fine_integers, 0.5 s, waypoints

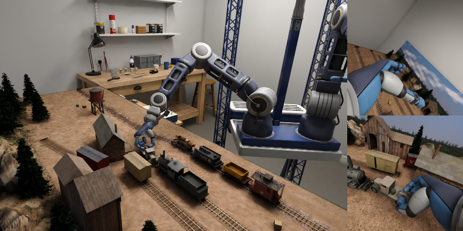R 438 -629 25, 47 30 -83, 53 -85 0, 8, tips 15 24 90, 15 52 92, 5 37 56, -9 34 50. L 583 -34 358, 31 -95 5, -95 -30 9, 81, tips 13 10 103, 18 -89 104, 3 -89 105, -11 -90 102. Camera 1230 -466 505, -92 -7 -38, -8 100 3
43799,-62884,2473,-27472,-7921,-8418,773,1450,2420,9050,1518,5236,9179,538,3670,5567,-854,3437,4973,58314,-3406,35848,14227,-9432,13979,8060,1259,1026,10333,1776,-8897,10428,333,-8946,10526,-1057,-9014,10208

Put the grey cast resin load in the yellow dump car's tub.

44955,-59651,7194,-26635,-10007,-8346,0,1452,2767,8897,1543,4835,8967,582,3769,5360,-854,3577,4822,58313,-3411,35849,14215,-9432,13989,8060,1259,1026,10333,1775,-8897,10428,333,-8946,10526,-1057,-9014,10208
